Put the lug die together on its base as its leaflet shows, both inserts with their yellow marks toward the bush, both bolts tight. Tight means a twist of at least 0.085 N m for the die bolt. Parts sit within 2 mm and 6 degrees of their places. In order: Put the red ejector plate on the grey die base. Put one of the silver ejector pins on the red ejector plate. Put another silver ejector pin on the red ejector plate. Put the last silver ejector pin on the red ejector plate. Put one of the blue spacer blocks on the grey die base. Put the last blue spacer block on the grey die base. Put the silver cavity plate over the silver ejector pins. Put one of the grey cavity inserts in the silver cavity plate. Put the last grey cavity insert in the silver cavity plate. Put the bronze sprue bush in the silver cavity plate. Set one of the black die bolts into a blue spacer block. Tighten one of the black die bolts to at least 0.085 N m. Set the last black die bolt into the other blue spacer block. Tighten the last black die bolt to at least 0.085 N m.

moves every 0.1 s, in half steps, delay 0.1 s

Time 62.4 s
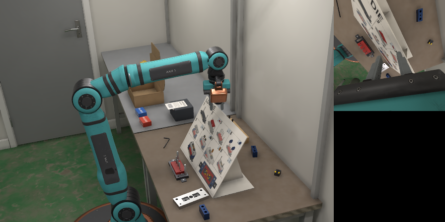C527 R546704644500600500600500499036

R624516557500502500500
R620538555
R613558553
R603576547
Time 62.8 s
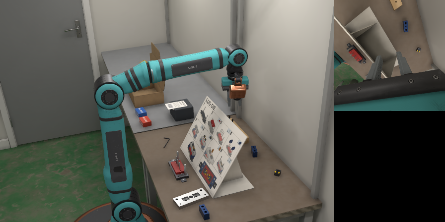C527 R569707654499600500600501498036

R589594541
R575608535
R560618527
R548626521
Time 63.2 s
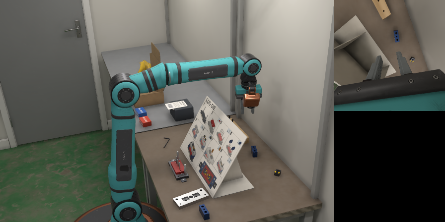C527 R584723661499600500600501498036

R538630515
R528634512
R518634510500502498500
R512626506
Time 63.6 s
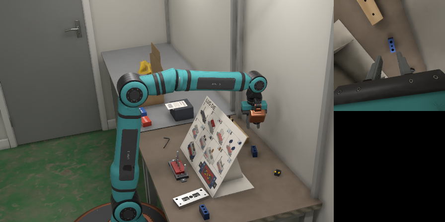C527 R591745664499600500600501498036

R506610504
R502584500
R500552500
R498528500
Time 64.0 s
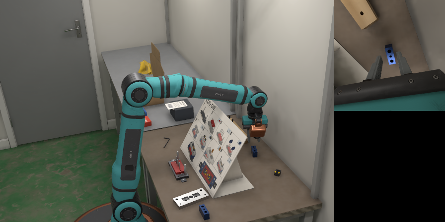C527 R592763665500600500600500497036

hold
hold
R498500498
hold
hold
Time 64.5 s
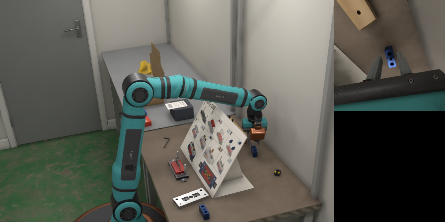C527 R592765665500600500600500497036

hold
hold
R498496498
hold
hold
R498496498
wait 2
R498514500
R498530502
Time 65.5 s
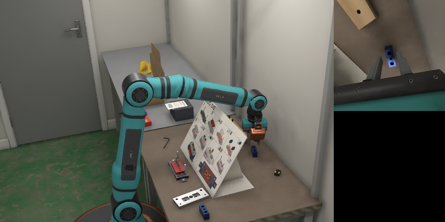C527 R592765665500600500600500497036

R498540502
R498538502
R498524500
hold
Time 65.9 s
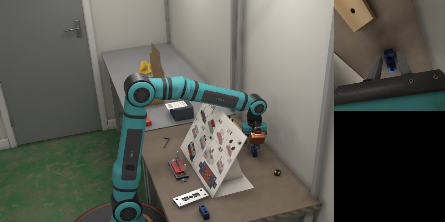C527 R592772665500600500600500497036

hold
hold
R498498498500502500464
hold
hold
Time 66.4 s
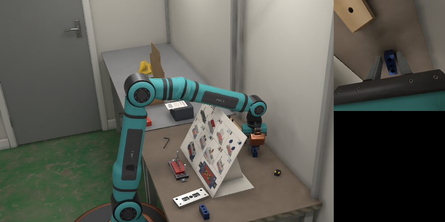C527 R592773665500600500600500497027

hold
R498496500500498500500
R498480500500496500500
R498458500500492500500
R496424498500480500500
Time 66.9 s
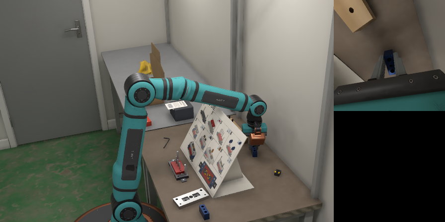C527 R592772665500600500600500497022

R494394498500470500500
R490372496500460500500
R484364495500456500500
R476360495500454500500
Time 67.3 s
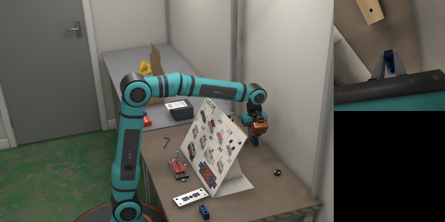C527 R592758665500600500599500512022

R469360494500452500500
R461364492500452500500
R453366490500452500500
R440370488500454500500
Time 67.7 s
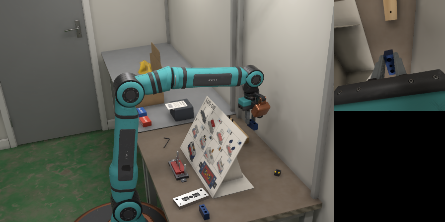C527 R586732664500600500591500542022

R430376487500454500500
R417384483500454500500
R409394481500452500500
R396408477500452500500
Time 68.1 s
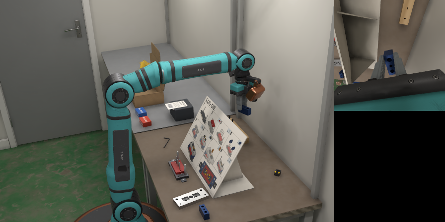C527 R575712662500600500577500564022

R387420476500452500500
R378438473501454501500
R371454469501454502500
R368480467500454500500
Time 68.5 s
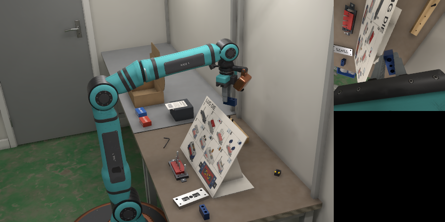C527 R556700658500600500556500583022

R366502466498454501500
R372530469498454501500
R381554470500454500500
R390576473500454500500
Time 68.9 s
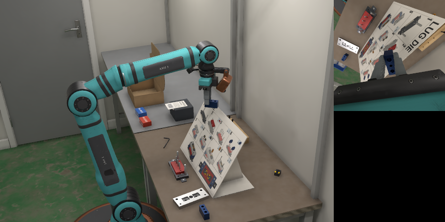C527 R535702653500600500532500595022

R397588476500454500500
R404596483500452500500
R407598486500452500500
R407600490500454500500
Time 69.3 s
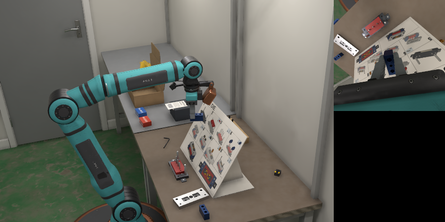C527 R518717649500600500505500600022

R406602491500456500500
R408602495500460500500
R414604498500468500500
R423604498500480500500
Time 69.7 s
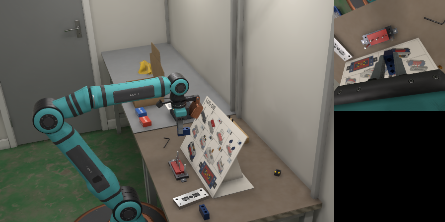C527 R503734648500600499480501598022

R434602499
R454584501
R473562501
R489534501
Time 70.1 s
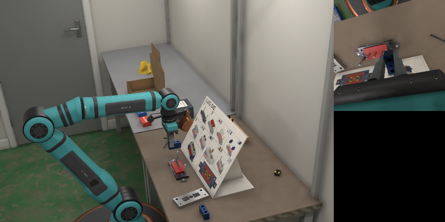C527 R493751648500600499474501597022

hold
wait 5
R501498502
hold
hold
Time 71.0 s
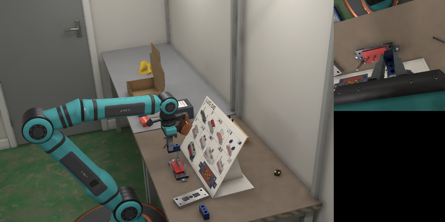C527 R492754648500600499474501597022

hold
hold
R500500500
R500502500501502498500
R499506502
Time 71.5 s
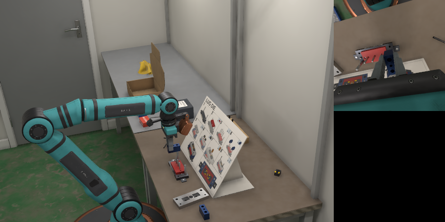C527 R492754648500600499474501597022

R499508502
R499510502
R500512500
R500512500
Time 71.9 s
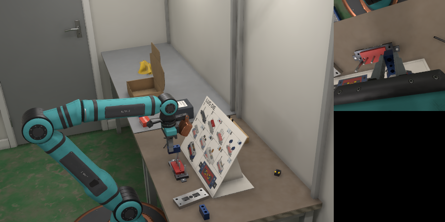C527 R492756648500600500475501597022

R500512500
R500512500
R500512500
R500512500
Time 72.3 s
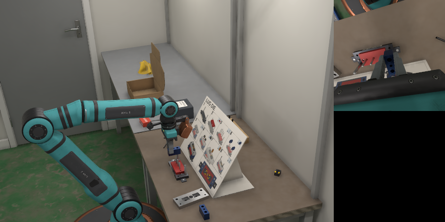C527 R492759648500600500475501597022

R500512500
R500512500
R499512502
R498512501
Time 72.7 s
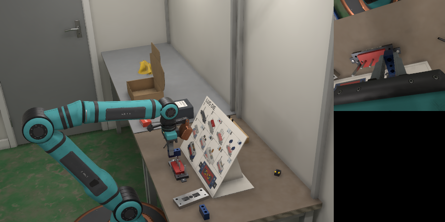C527 R492761648500600500475500597022

R498512499
R500512500
R500512500
R500512500
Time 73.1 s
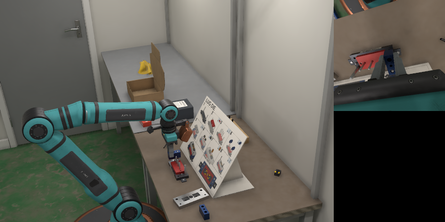C527 R492763648500600500475501597022

R500512500
R500512500
R500512500
R500512500
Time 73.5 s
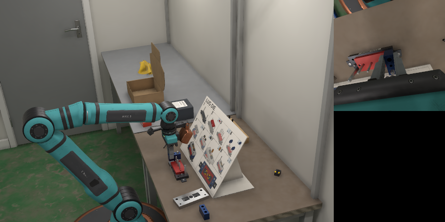C527 R492766648500600500475500597022

R500512500
R500512500
R500512500
R498508501
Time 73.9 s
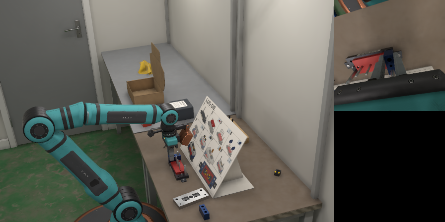C527 R492768648500600500475500597022

hold
R500500500
hold
hold
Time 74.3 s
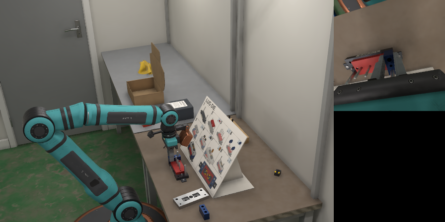C527 R492769648500600500475501597022

hold
R500500500500500500540
R500500500500500500540
R498500501500500500536
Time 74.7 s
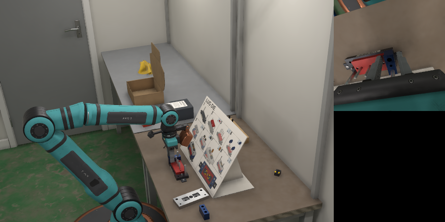C527 R492769648500600500475501597037

hold
hold
R500500500
R500490500
R500476500
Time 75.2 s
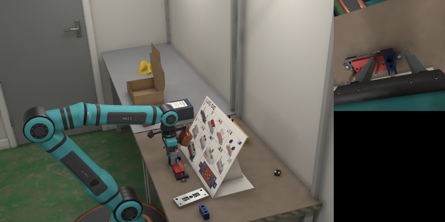C527 R492769648500600500475500597073

R500458500
R500444500
R502446492
R505458481
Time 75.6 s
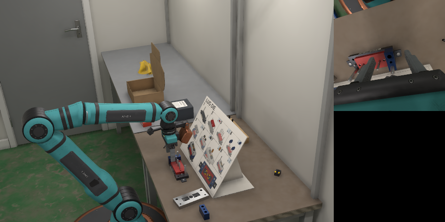C527 R492764648500600500475500597073

R513474460
R519484435
R524488415
R527490404
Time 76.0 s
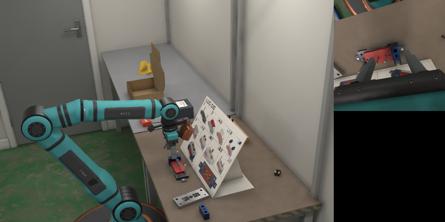C527 R494758642500600500475500597073

R529494398
R533496391498498501500
R536500385
R542504381
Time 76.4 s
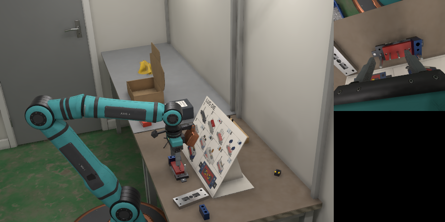C527 R499757626500600501475499597073

R545510378498498499500
R548514374
R549518372
R550520371
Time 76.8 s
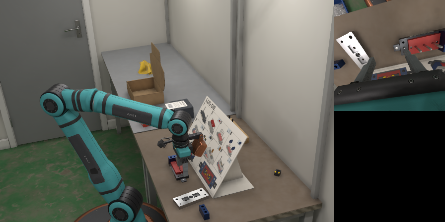C527 R506758606500600501474499596073

R548520370
R546518370
R546516370
R544514371498498499500
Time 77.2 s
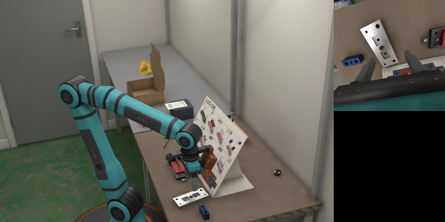C527 R513761588500600501474499596073

R540514376
R534512393
R525510418
R515508446
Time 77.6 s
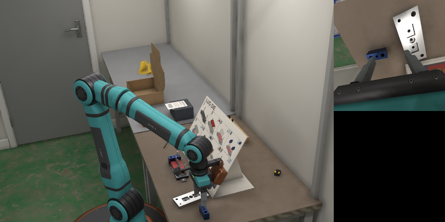C527 R521764565500600501473499596073

hold
R501500490
hold
hold
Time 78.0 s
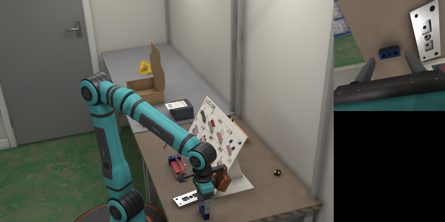C527 R523765558500600500473500596073

hold
R499516502
R501532502
R501542502
R499540502
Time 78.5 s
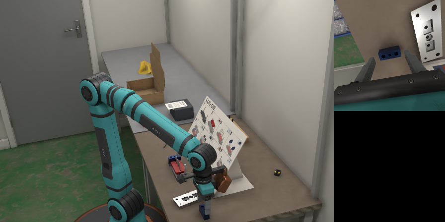C527 R524768558500600500473500596073

R498526501
R498514501
hold
hold
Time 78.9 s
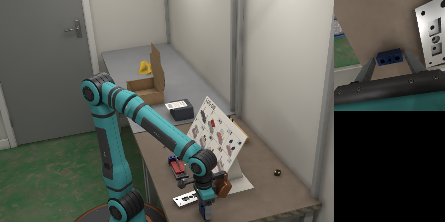C527 R524773558500600500473500596073

hold
hold
hold
R498496501
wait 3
R498498501500500500460
R498498501500500500460
